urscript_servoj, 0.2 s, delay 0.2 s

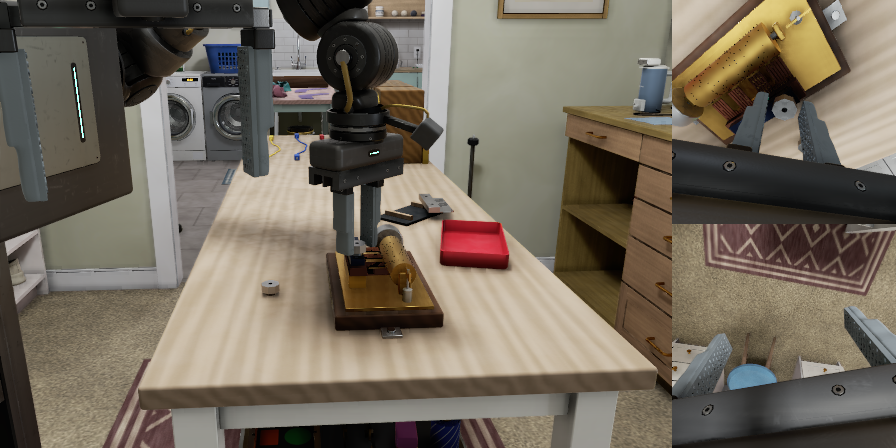R joints 146 28 -134 101 -70 45 -164, 501 -291 240, 0 0 -100, 71 71 0, 110. L joints 126 3 -128 98 -49 31 -22, 519 66 81, 0 0 -100, -44 -90 0, 31. Torso joints 635. Camera 700 -572 307, -29 91 -30, 95 31 0
servoj([2.5526, 0.4893, -2.3442, 1.7574, -1.2203, 0.7772, -2.8601]) # right
rq_move(0) # right
servoj([2.1944, 0.0442, -2.2405, 1.7084, -0.8634, 0.5366, -0.3835]) # left
rq_move(183) # left
set_torso([0.635])

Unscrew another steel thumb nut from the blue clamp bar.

servoj([2.5534, 0.4886, -2.3445, 1.7562, -1.2210, 0.7787, -2.8612]) # right
servoj([2.1937, 0.0405, -2.2462, 1.7021, -0.8571, 0.5465, -1.2548]) # left
